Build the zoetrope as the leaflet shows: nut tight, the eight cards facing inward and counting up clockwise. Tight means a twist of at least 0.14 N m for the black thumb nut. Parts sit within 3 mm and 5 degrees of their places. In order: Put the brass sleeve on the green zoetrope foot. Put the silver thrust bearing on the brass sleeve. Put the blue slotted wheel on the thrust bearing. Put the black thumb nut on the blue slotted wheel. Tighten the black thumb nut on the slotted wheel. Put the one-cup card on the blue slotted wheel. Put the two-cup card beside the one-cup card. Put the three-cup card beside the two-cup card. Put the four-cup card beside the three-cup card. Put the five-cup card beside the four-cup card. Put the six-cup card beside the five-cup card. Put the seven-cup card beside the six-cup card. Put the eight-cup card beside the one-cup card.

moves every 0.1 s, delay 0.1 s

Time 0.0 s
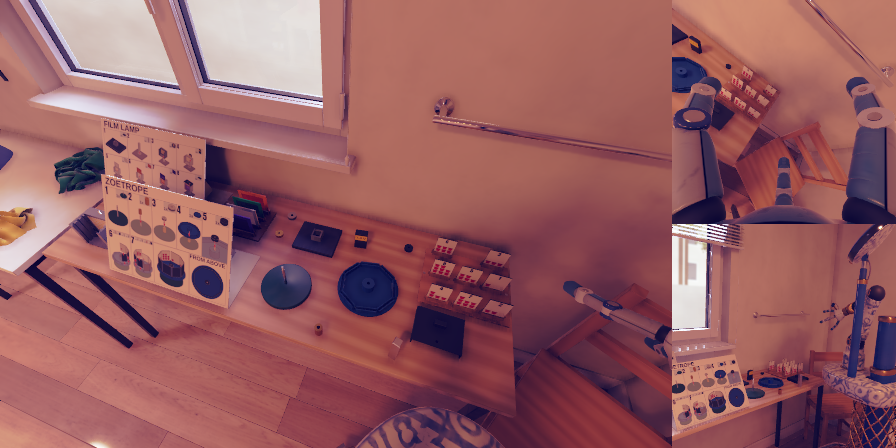C548 R601592300516549586599496485142t500418647i571541647m429541647e521539212 E531548

hold
B500501500
B500505501
B500510502
B499515504
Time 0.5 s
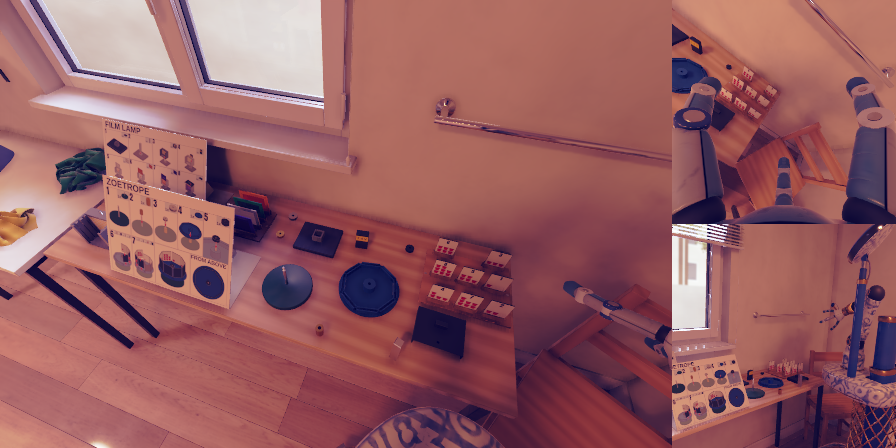C548 R601592300515549586599496485142t500418647i571541647m429541647e521539212 E531548

B499519505
B499524506
B499528507
B498532507
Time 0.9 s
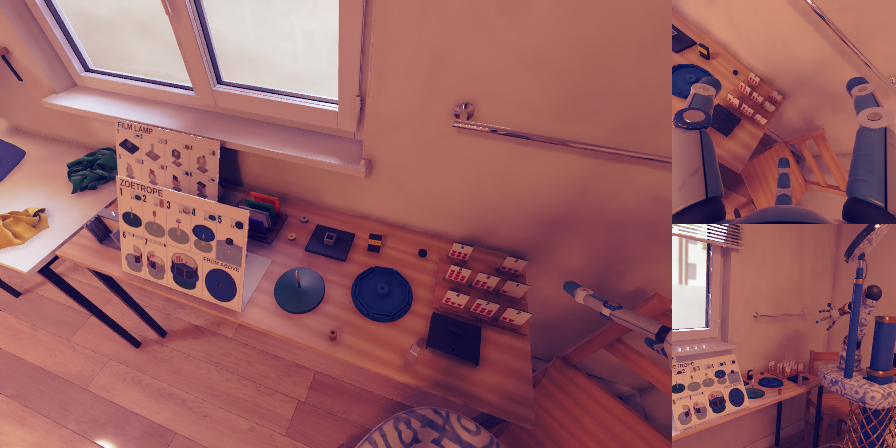C548 R601592300515549586599496485142t500418647i571541647m429541647e521539212 E531548

B498536508
B498540509
B498543510
B497545511
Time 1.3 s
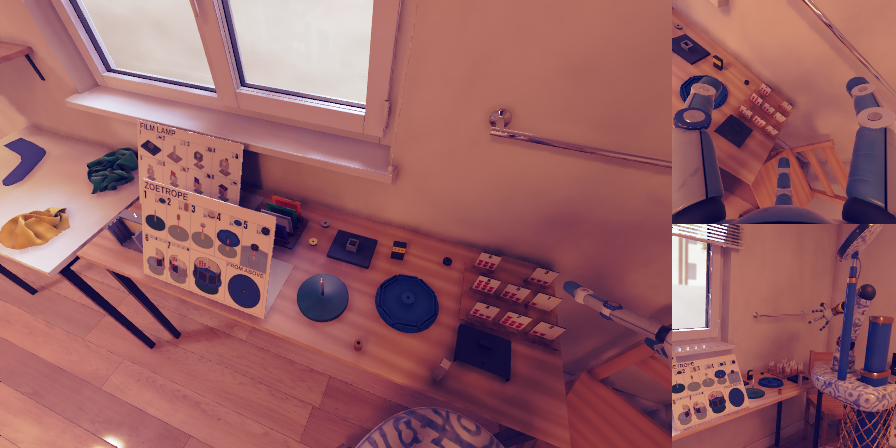C548 R601592300516549586599496485142t500418647i571541647m429541647e521539212 E531548

B497547511
B498549512
B498551512
B497551512
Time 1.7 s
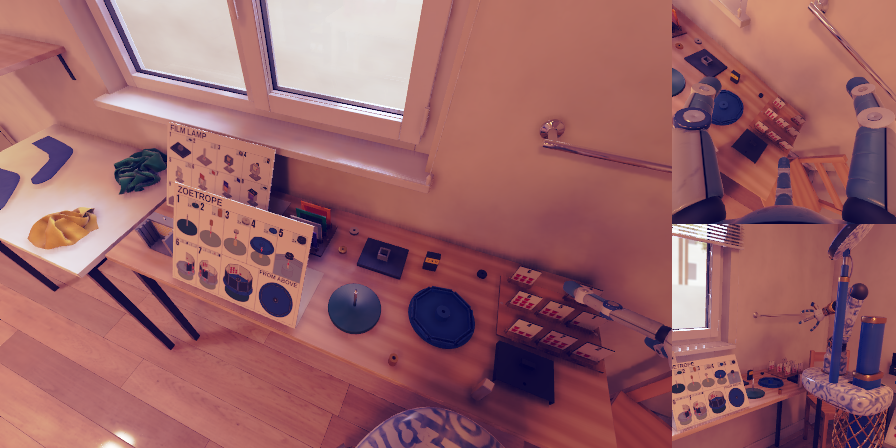C548 R601592300516549586599496485142t500418647i571541647m429541647e521539212 E531548

B497552512
B497552512
B497551512
B497550512
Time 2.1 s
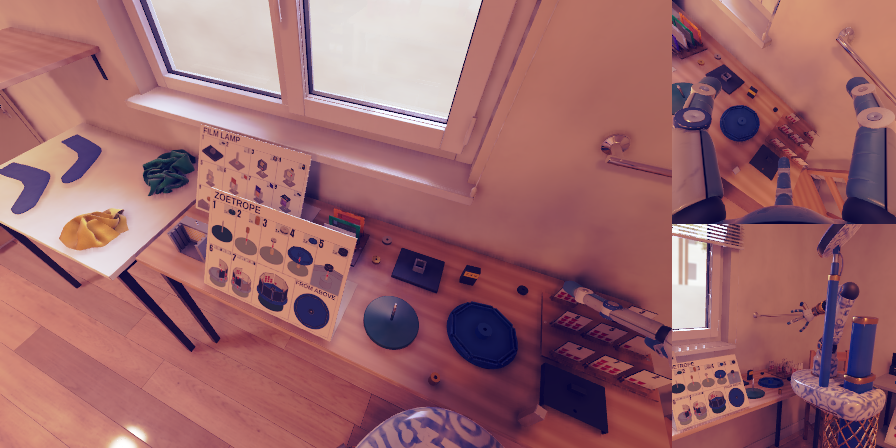C548 R601592300516549586599496485142t500418647i571541647m429541647e521539212 E531548

B498548511
B498546511
B498544511
B498541510
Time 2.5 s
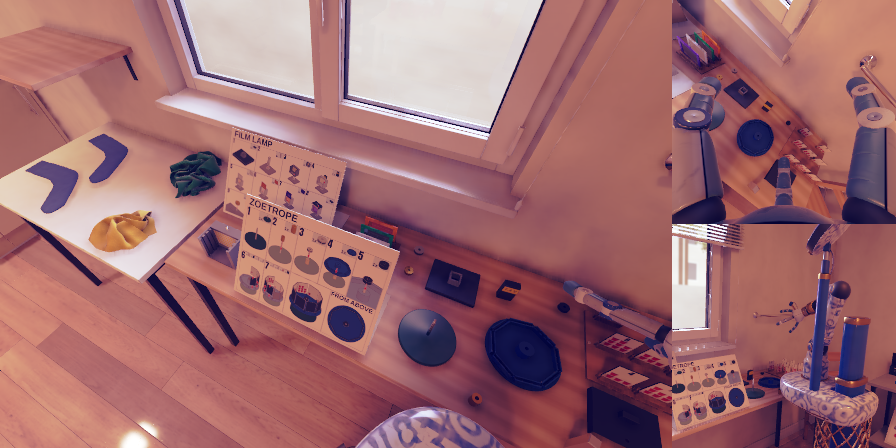C548 R601592300516549586599496484142t500418647i571541647m429541647e521539212 E531548

B498537508
B498534508
B498530507
B499526506
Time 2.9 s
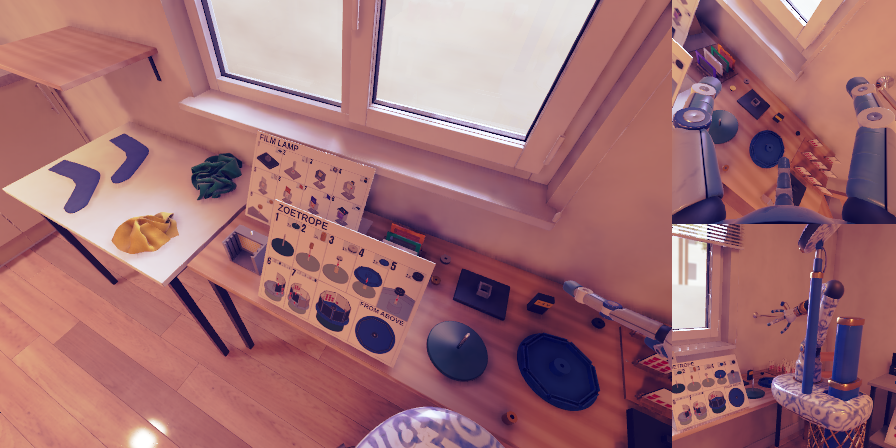C548 R601592300516549586599496484142t500418647i571541647m429541647e521539212 E531548

B499522505
B499517504
B499512503
B500507502
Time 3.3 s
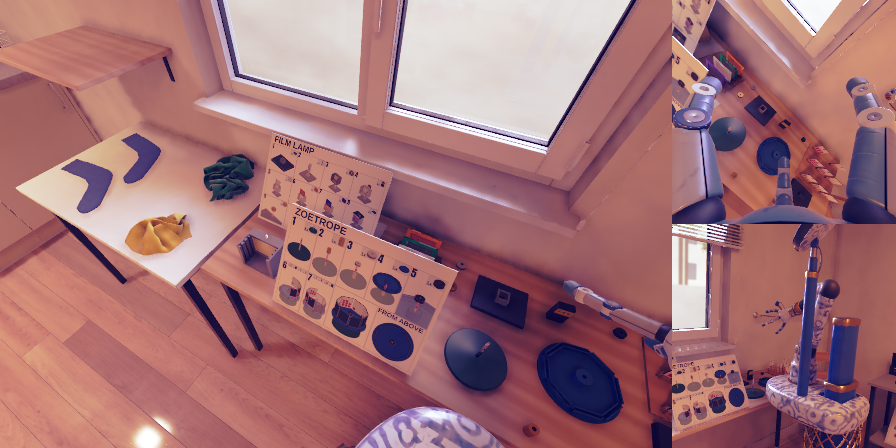C548 R601592300516549586599496484142t500418647i571541647m429541647e521539212 E531548

hold
hold
hold
hold
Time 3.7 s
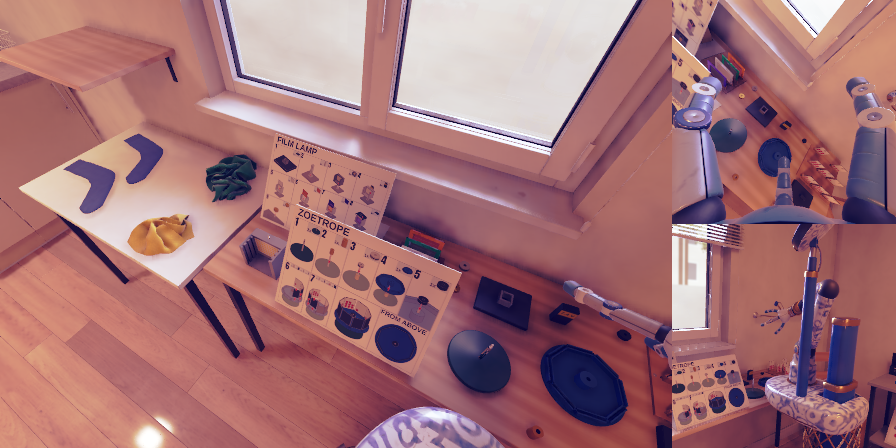C548 R601592300516549586599496485142t500418647i571541647m429541647e521539212 E531548

hold
E489500
E466499
E433498
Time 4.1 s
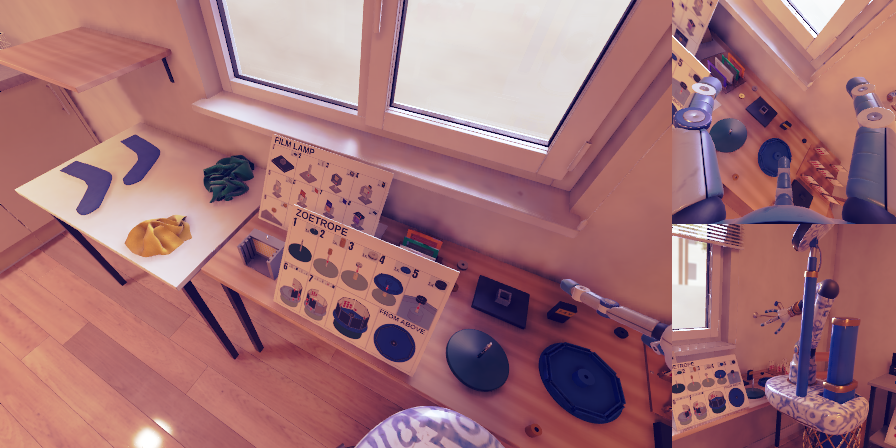C548 R598592305512549586599496489142t500418647i571541647m429541647e522539213 E528548

E400496
E375495
E362495
E362495
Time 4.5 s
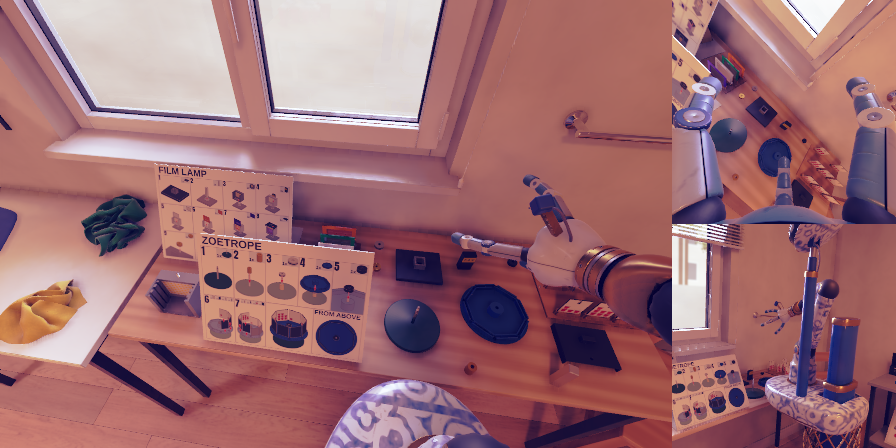C547 R551593342470549582593496536142t500418647i571541647m429541647e527539225 E501547

E375496
E400497
E435498
hold
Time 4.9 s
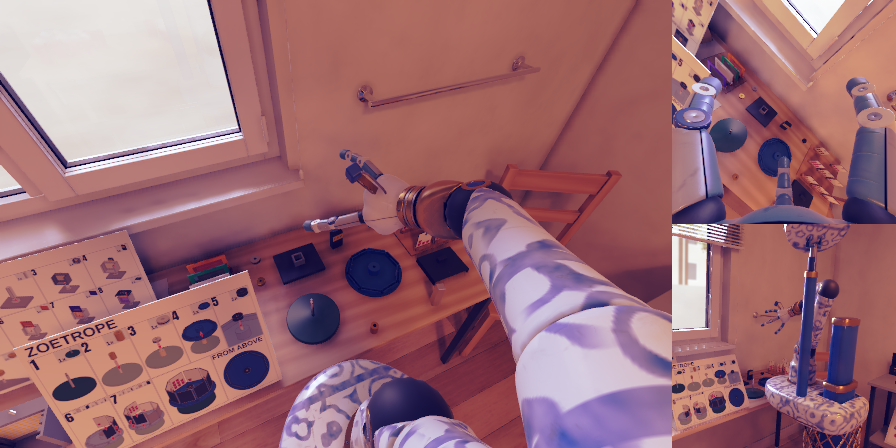C546 R494593354436549559566496575142t500418647i571541647m429541647e526539239 E473546

hold
hold
hold
hold
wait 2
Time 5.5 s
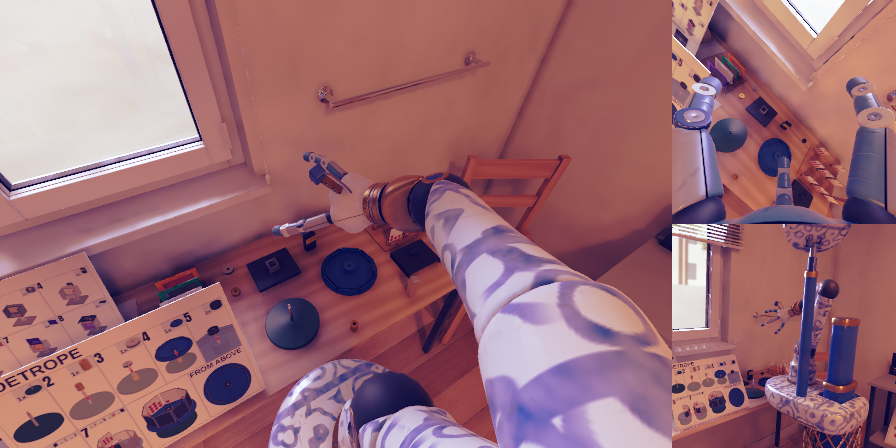C546 R489593353434549556563496578142t500418647i571541647m429541647e526539240 E471546

R500502500500500498500
R501511500499498493500
R504524500497495486500
R509536501495492477500
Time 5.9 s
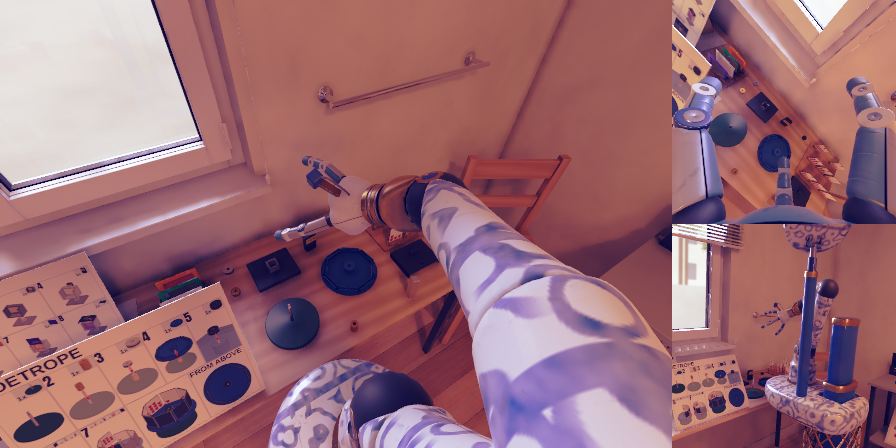C546 R489599353438557553559491580142t500418647i571541647m429541647e524538242 E471546

R515543501494489470500
R521545502494486466500e492490531
R526543504494484464500e493491534
R530537507495483464500e491492534
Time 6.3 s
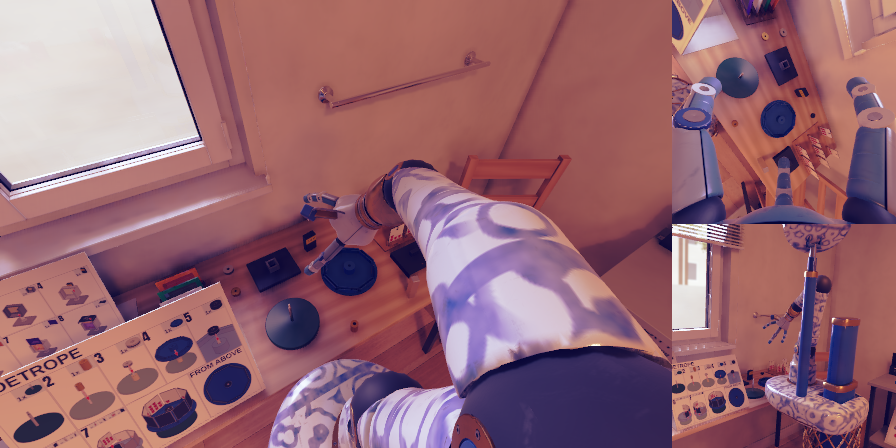C546 R499618354464586537533475591142t500418647i571541647m429541647e521534255 E471546

R529529510497483467500
R525521512498484472500
R518513511499487479500
R511507508500492487500
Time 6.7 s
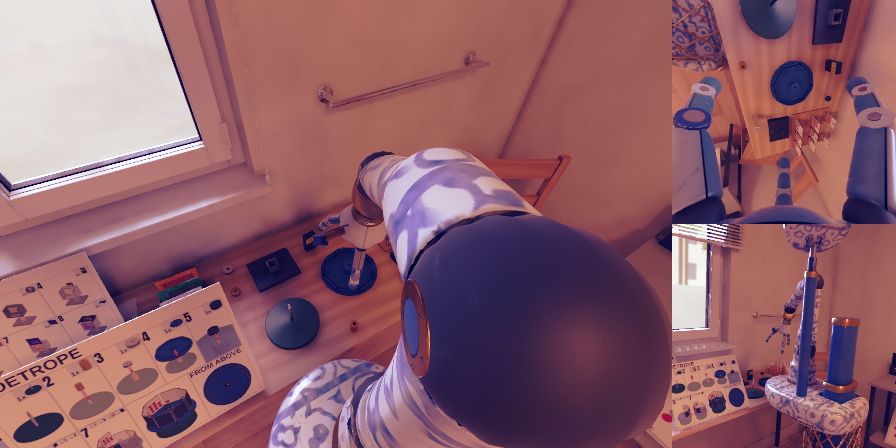C546 R510629358493596528499472596142t500418647i571541647m429541647e518532267 E471546

R505503504500496493500
hold
hold
hold
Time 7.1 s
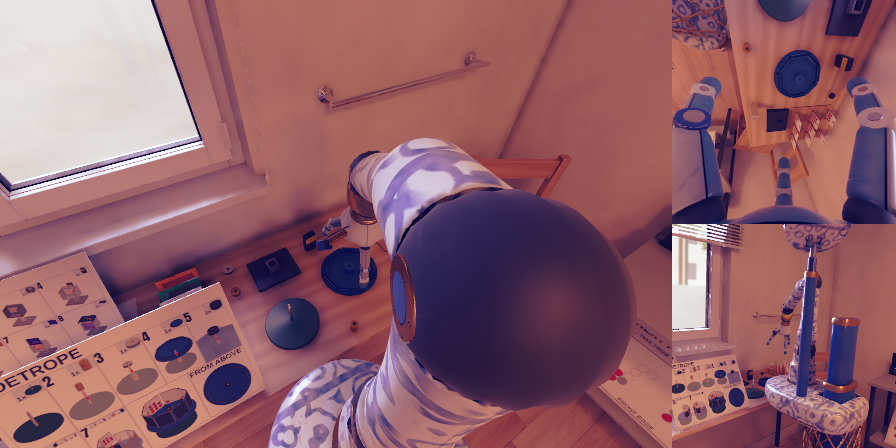C546 R511630359498596528493472596142t500418647i571541647m429541647e517532269 E471546

R501507497t500503500i497498500m503498500
R501516495t500509500i492496500m508496500
R501525491t500512500i490494500m510494500
R501534488t500510500i491495500m509495500
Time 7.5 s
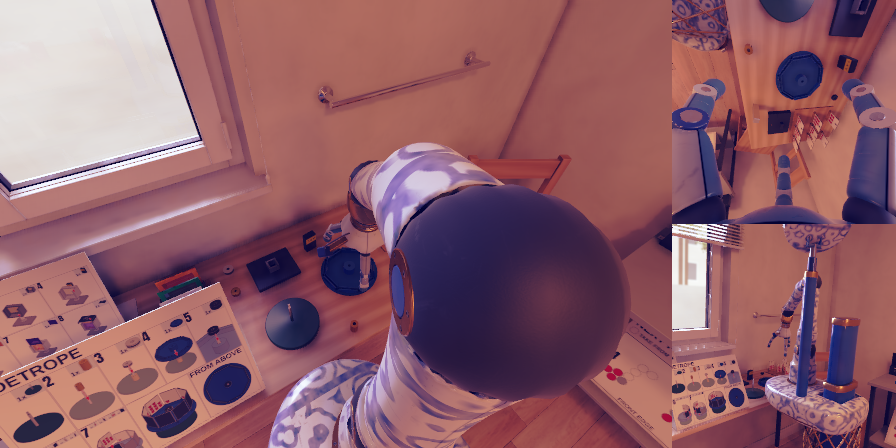C546 R512636357498596528494472596130t500427647i563537647m437537647e517532271 E471546

R501543486495500500500t500507500i491495500m509495500
R501550485490500500500t500506500i491495500m509495500
R501554486486500499500t500505500i491495500m509495500
R501554487484501499500t500506500i491494500m509494500
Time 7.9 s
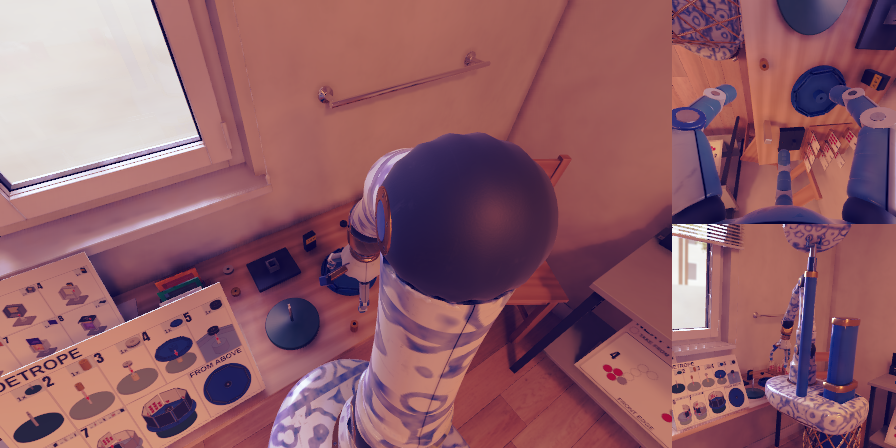C546 R512658350499599515493485599108t500436647i553530647m448530647e516533289 E471546

R500550491488501500500t500507500i491494500m509494500
R500545495493500500500t500508500i490494500m510494500
R500536497t500508500i490495500m510495500
R500528498499500500500t500508500i490494500m510494500
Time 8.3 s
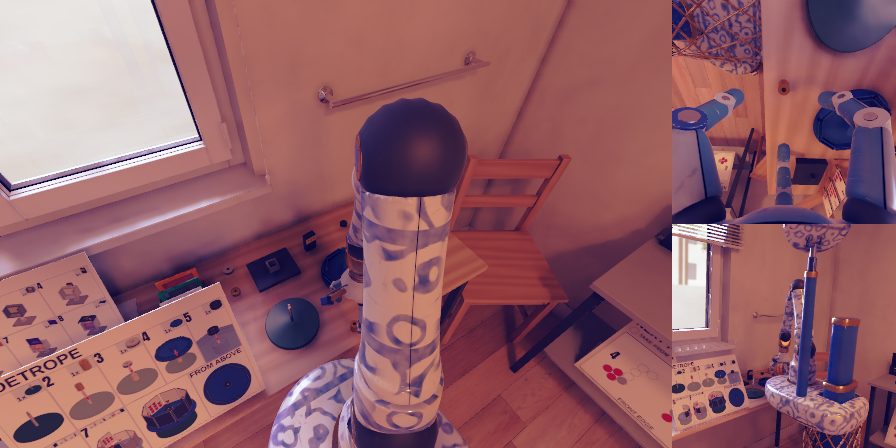C546 R512678347500600502494498600084t500445647i541524647m459524647e514541312 E471546

R500519499t500508500i489494500m511494500
R500512500t500508500i489494500m511494500
R500506500t500510500i490494500m510494500
Rt500512500i495497500m505497500
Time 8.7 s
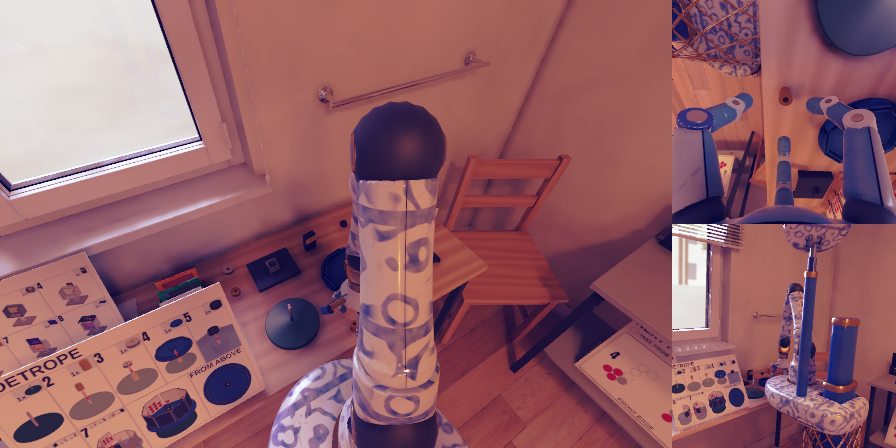C546 R512684347500600502494498600058t500455647i529517647m471517647e514545319 E471546

Rt500512500i496498500m504498500
Rt500506499i498499499m502499499
Rt500507498i489493496m511493496
Rt500504500i499499500m501499500
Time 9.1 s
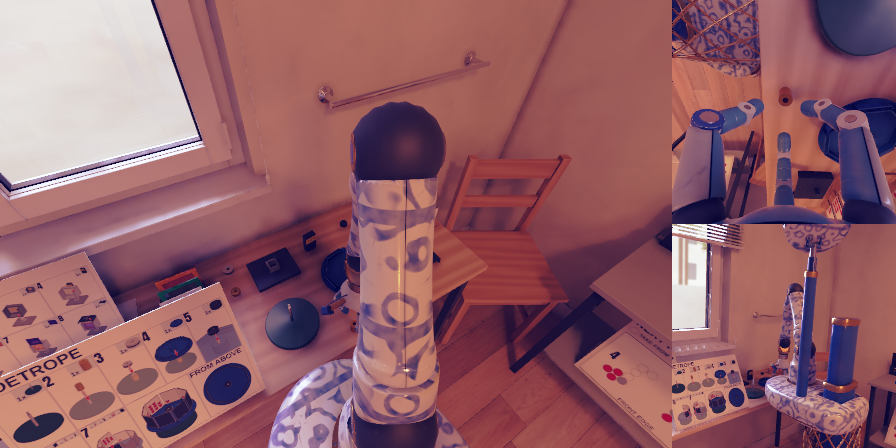C546 R512684347500600502494498600043t500467646i524514646m476514646e514545319 E471546

R500502500500496500500t500504499i497498499m503498499
R499506500499490500500t500510497i491495496m509495496
R498510501499483499500t500501501i503502501m497502501
R498512501499475499500
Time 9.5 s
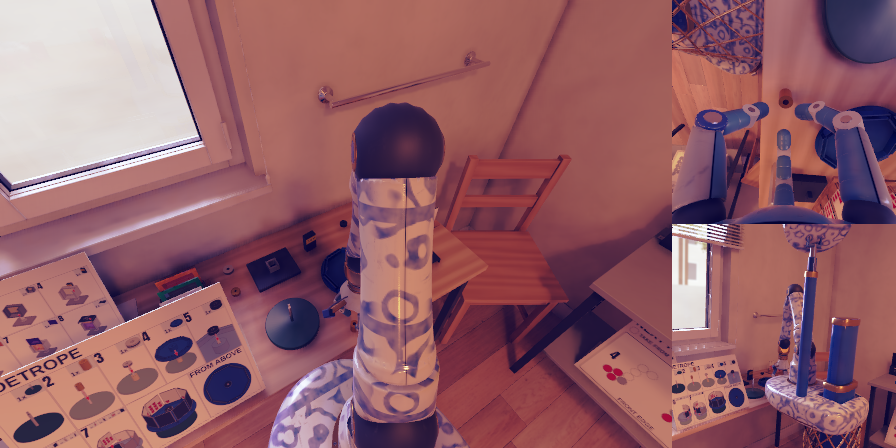C546 R512687347500600501480499598027t500475645i517510644m483510644e514546321 E471546

R499514500499472500500t500496502
R500516500500474500500
R499518501500482500500
R499518500500492500500
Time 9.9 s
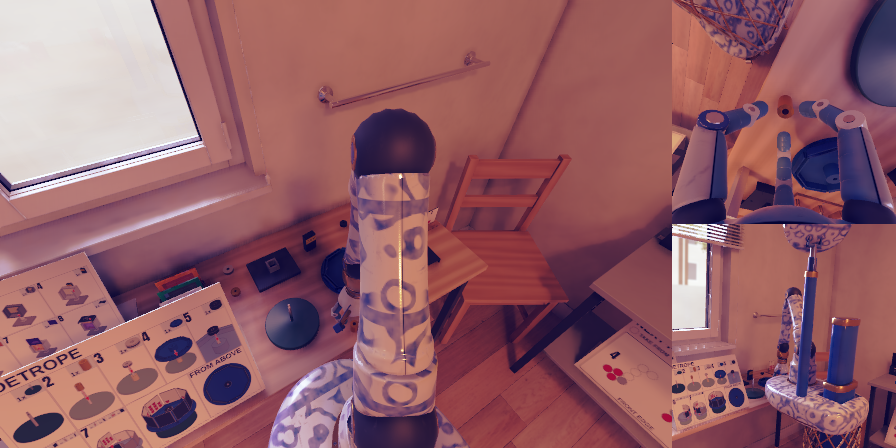C546 R512694347500600500446500584041t500471647i525514647m475514647e514552329 E471546

R500515500
R500510500
R500505500
R500502500
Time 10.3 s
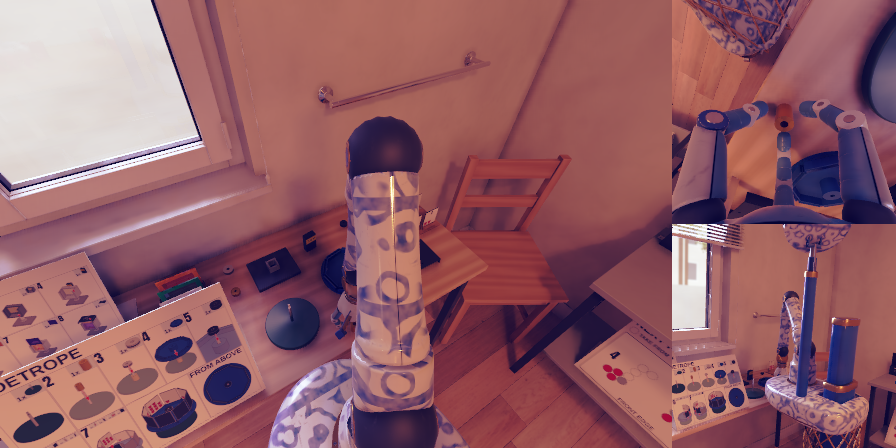C546 R512699347500600500445500583041t500471647i525514647m475514647e513556333 E471546

hold
hold
Rt500503500i497499500m503499500
Rt500509500i493496500m507496500
Rt500512500i489494500m511494500
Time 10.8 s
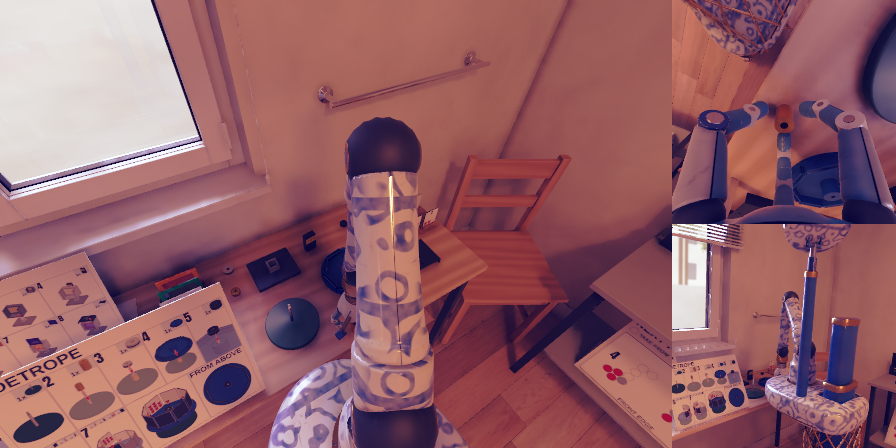C546 R511699347500600500445500583036t500474647i522513647m478513647e513556333 E471546

Rt500512500i490494500m510494500
Rt500504498i494496497m506496497
Rt500509495i488493493m512493493
Rt500514492i481489488m518490488
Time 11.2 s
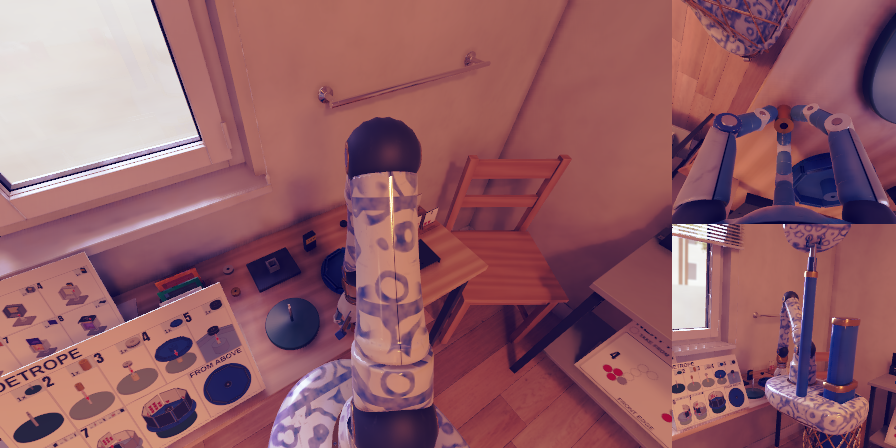C546 R511699347500600500445500583017t500483646i514508646m486508645e513556333 E471546

Rt500513494i484491492m515492492
Rt500510496i488493494m511493494
hold
hold
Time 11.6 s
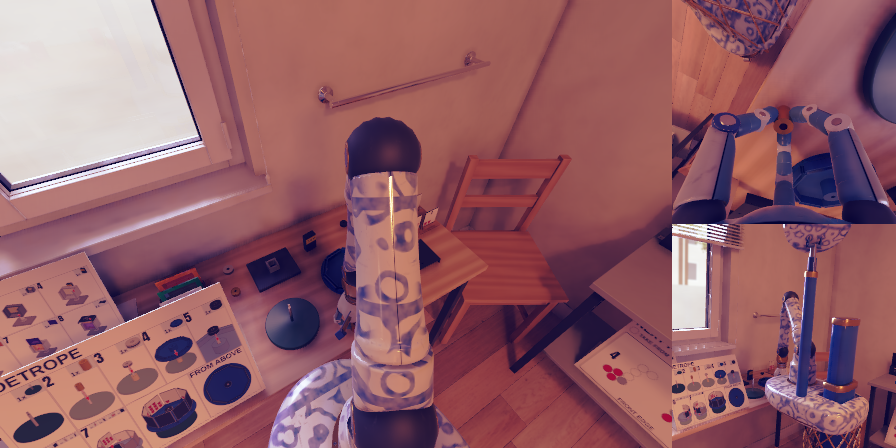C546 R511699347500600500445500583016t500484646i514508646m487508645e513556333 E471546

R500491500
R500481500
R501470499501499500500
R500460499503496500500t500511495i487492493m512493494
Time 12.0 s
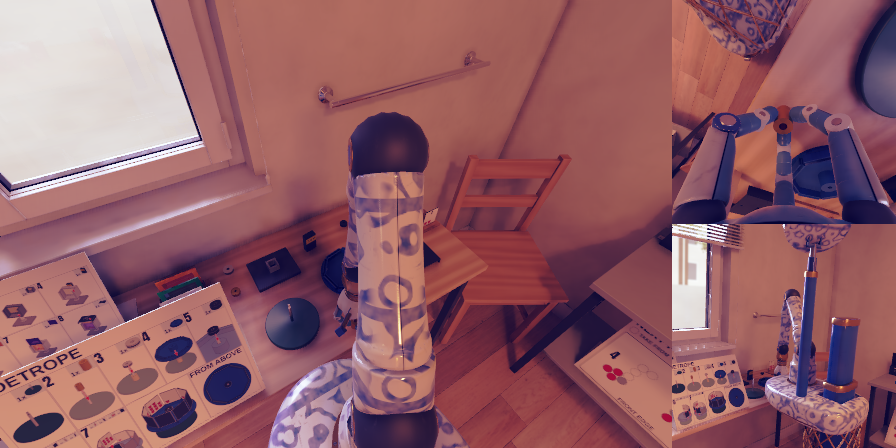C546 R512691347500600501444500583016t500484646i514508646m487508645e515550326 E471546

R497449499505489501500t500513494i486491491m514492492
R492445498505482501500t500514493i484489490m516490491
R481452498506474500500t500515493i483489489m517490490
R467465500506468499500
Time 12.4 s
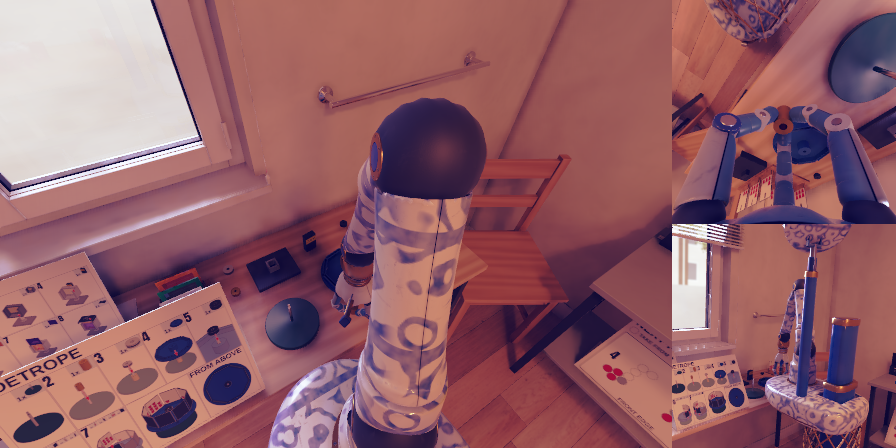C546 R507669347498600510425492566015t500484646i514508646m487508645e518536301 E471546

R457482501505464500500
R452494502505463501500
R451500503504465500500
R451501502502468499500
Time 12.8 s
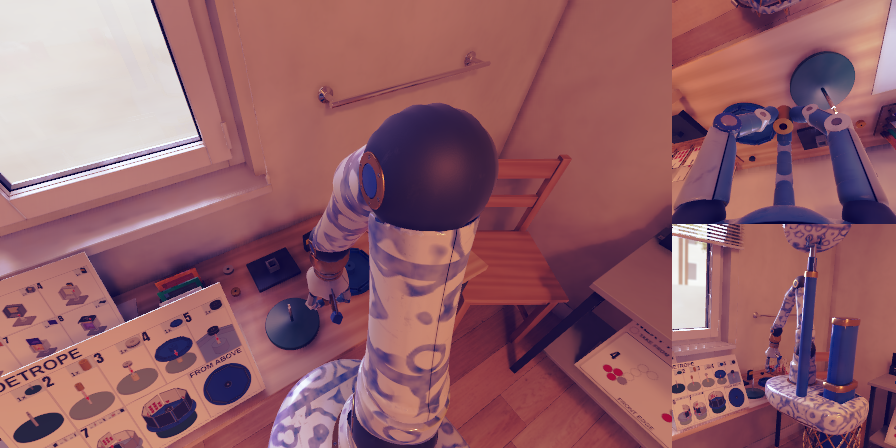C546 R487664348493599515402491518015t500484646i514508646m487508645e514535298 E471546

R457500502501475499500
R467500502501482499500
R477500502500488499500t500515492m516489490
R485500501500493499500
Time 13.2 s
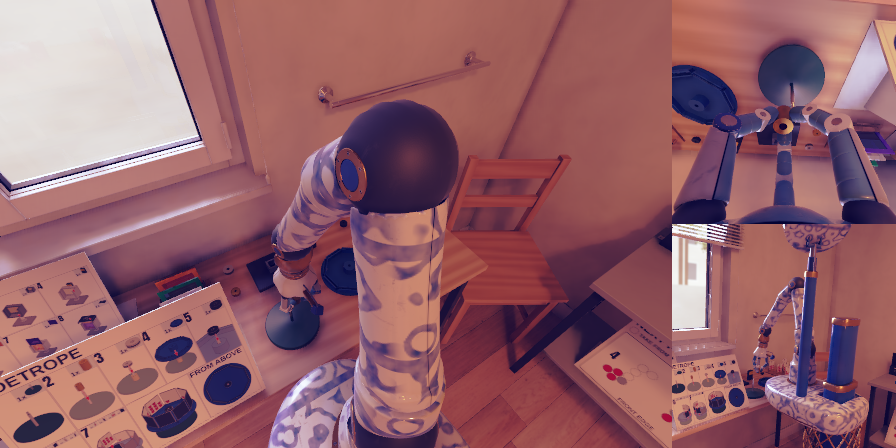C546 R472664348492599513401493489015t500484646i514508646m487508645e510537303 E471546

R493500500
hold
R500499500500500501500
hold
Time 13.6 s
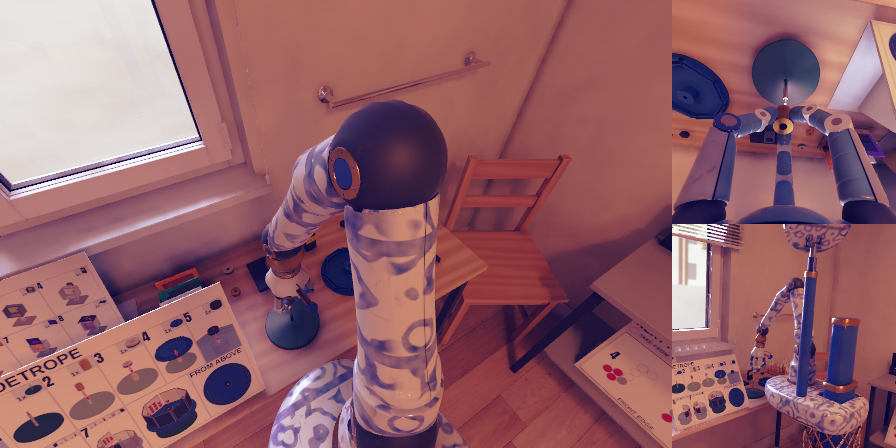C546 R470664348492599513401493486015t500484646i514508646m487508645e509538304 E471546

hold
R496504504497500498500
R493509508493500495500
R494513508491500494500i483489489m515488490
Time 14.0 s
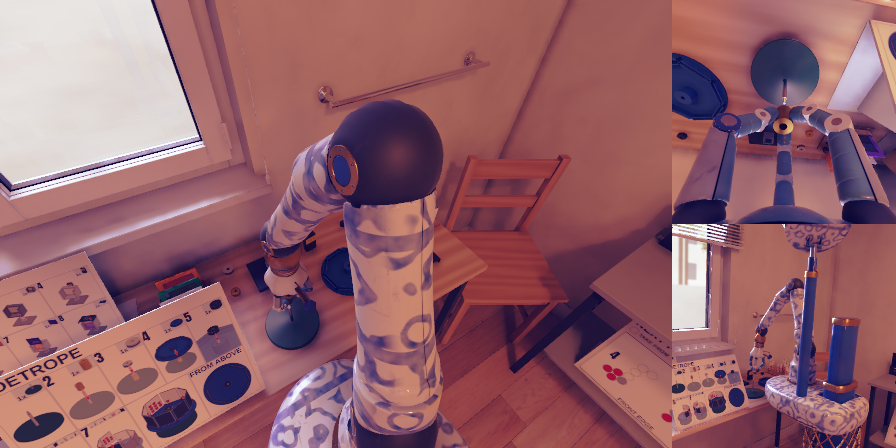C546 R469666350495600508401496486015t500484646i514508646m487508645e508540309 E471546

R496513505492500495500
R498509502495500497500
R499506501
hold
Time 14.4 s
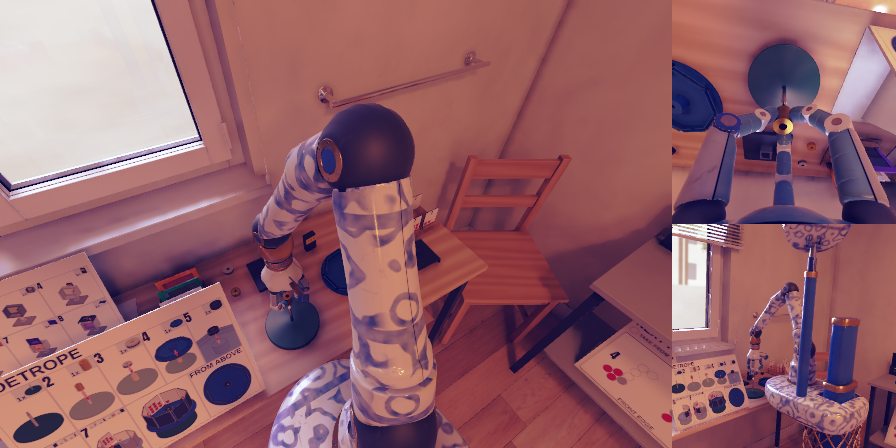C546 R468671351500600500401500486015t500484646i513508645m487507645e506544317 E471546

hold
R500500500
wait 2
R500500499
R501502498
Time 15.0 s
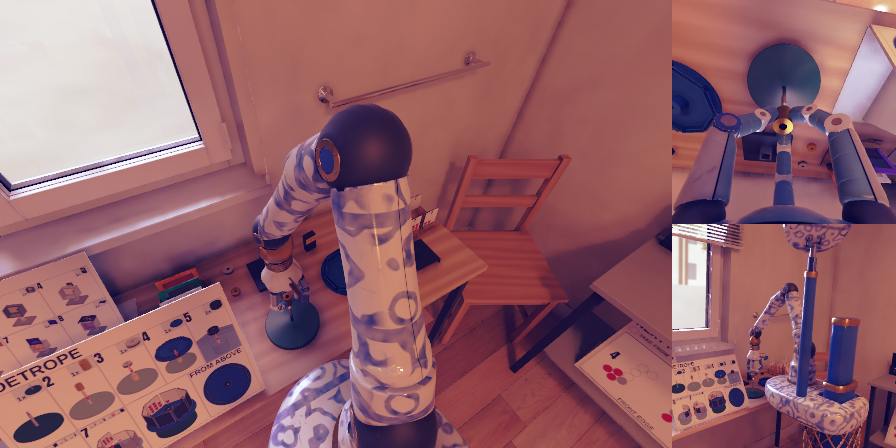C546 R468671351500600500401500486015t500484646i513508645m487507645e506545317 E471546

R501504498
R500505499i484488490m515489491
R500505500
R500505501
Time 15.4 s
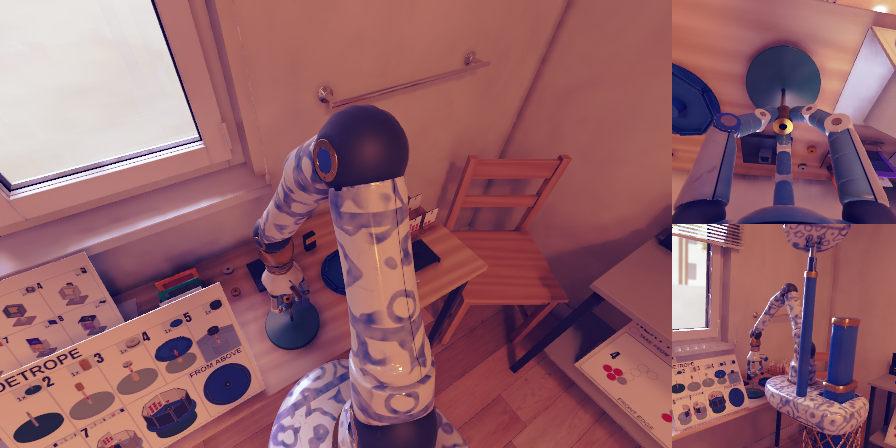C546 R468674350500600500401500487015t500484646i514508645m487507645e505545318 E471546

R500505500
R500505500
R500505500
R500505500
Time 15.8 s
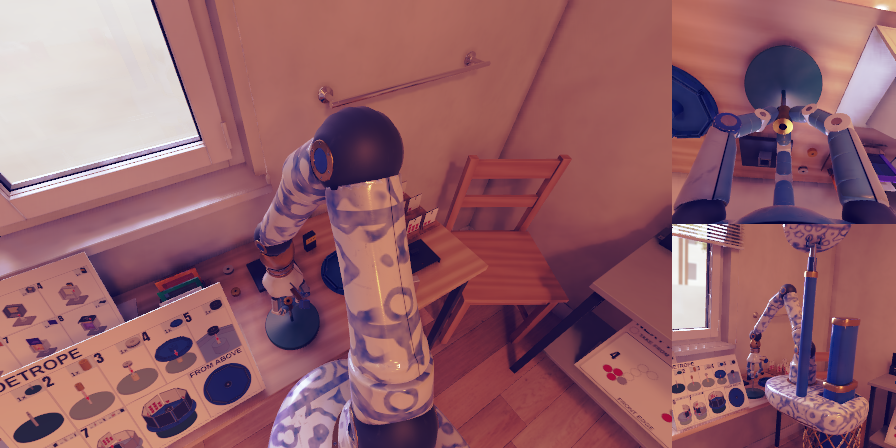C546 R468676351500600500401500486015t500484646i514507645m487507645e504547320 E471546

R500504500
R500504500
hold
hold
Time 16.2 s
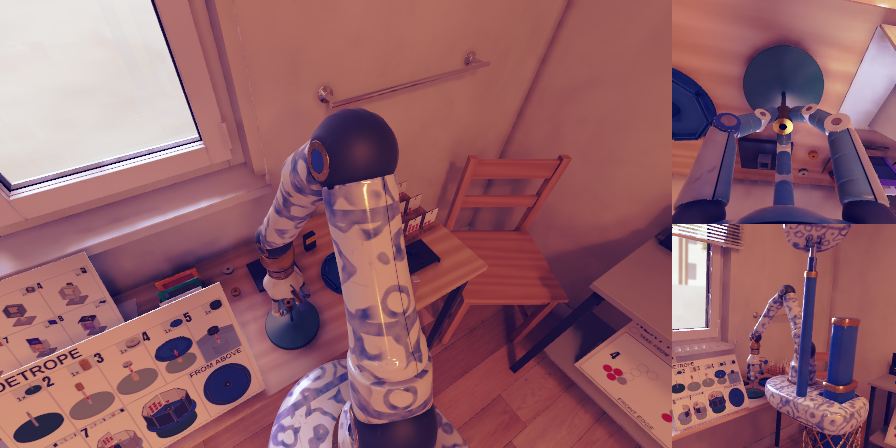C546 R468678351500600500401500486015t500484646i514507645m487507645e503547321 E471546

hold
R500508500
R500517500
R500522500
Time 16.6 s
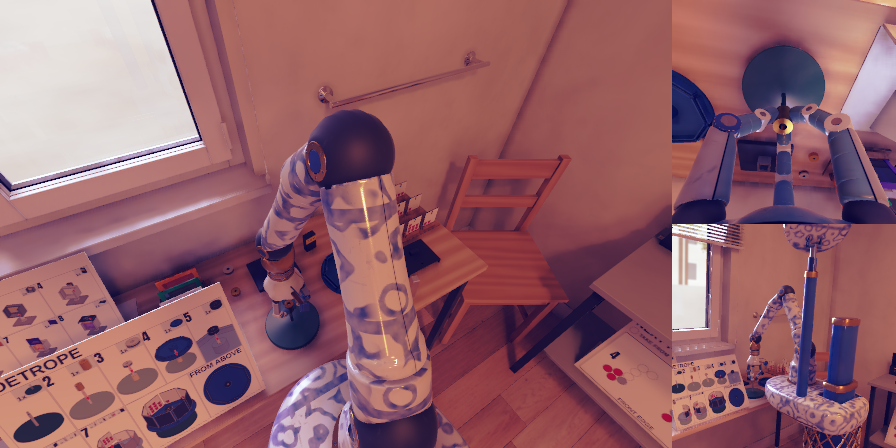C546 R468682351500600500401500486015t500484646i514507645m487507645e501549323 E471546

R500524500
R500523499
R500520500
R500514500
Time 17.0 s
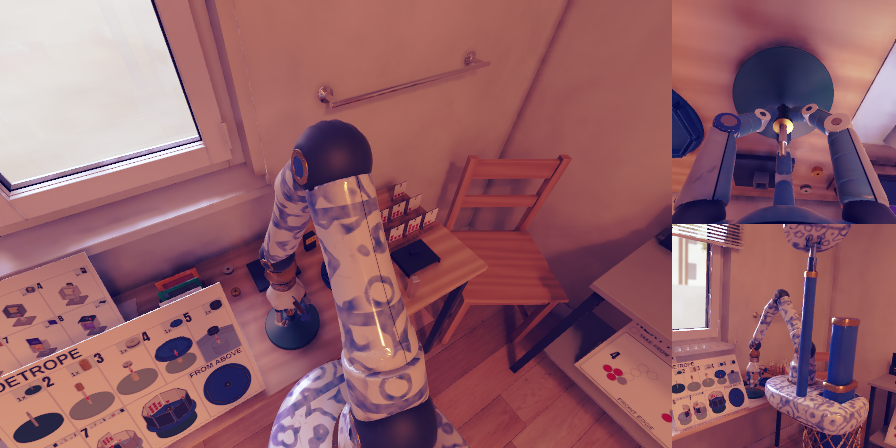C546 R468692351500600500401500486015t500484646i514507645m487507645e496555329 E471546

R500509500
hold
R500501500t500516491i484489490
hold
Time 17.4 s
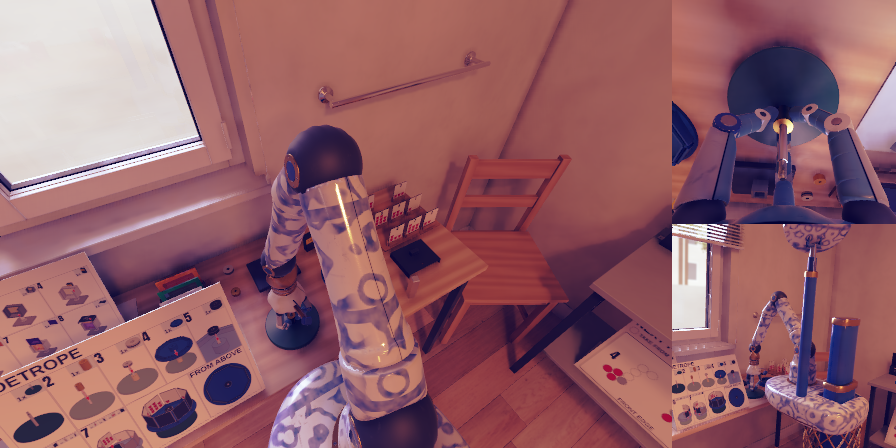C546 R468694351500600500401500486015t500484646i514508645m487508645e495557330 E471546

hold
R504500502
R509500505
R512500507
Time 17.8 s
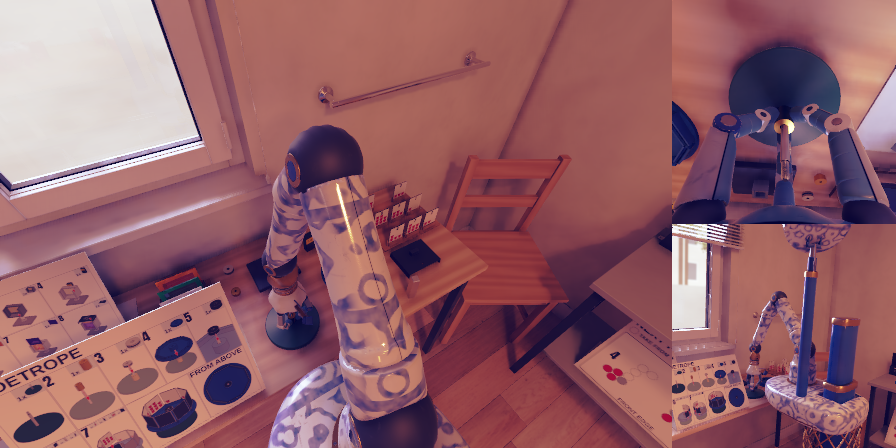C546 R469694351500600500401500486015t500486645i515509646m487510646e496557331 E471546

R514499508t500513493i482486489m514485490
R513499508
R509500506i481485488
R506500503
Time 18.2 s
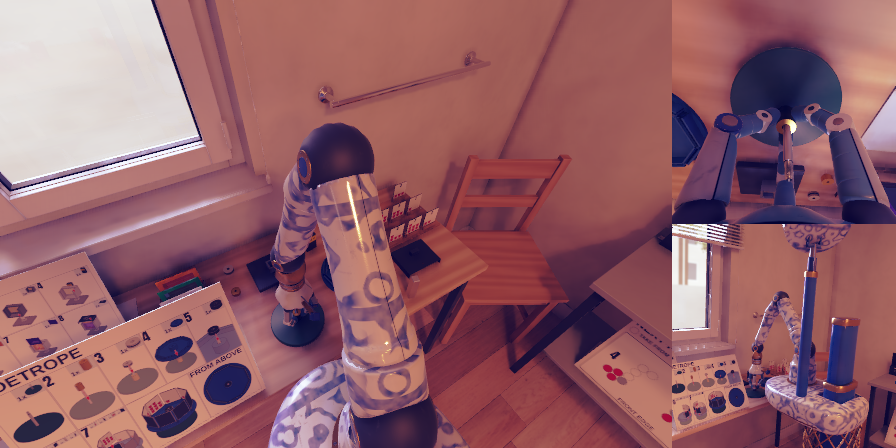C546 R473694354499600500401499486015t500487644i515510646m487510646e499557332 E471546

Rt500512494i482486489
hold
hold
R501500500500500500500i481486488
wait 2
